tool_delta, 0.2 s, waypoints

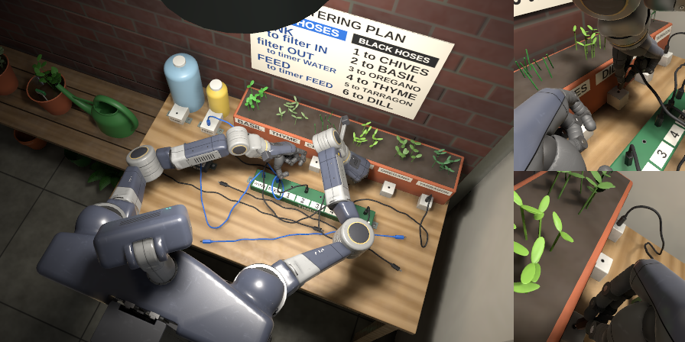R 302 1429 666, 2 99 14, 93 4 -38, 0, tips 15 40 124, 23 52 125, 6 54 124, -10 41 61, -21 41 54. L 100 1382 643, 39 82 -43, -79 5 -61, 26, tips 16 -19 106, 16 -75 108, 6 -44 74, -10 -40 66, -22 -39 59. Base. Camera 2372, -1 91 42, 100 2 0

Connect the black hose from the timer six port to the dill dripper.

R500501505t501504499i500498499m500499500l500500500 L501500500500500500499t500500500i500500500m500500500r500500500l500500500 B500500500
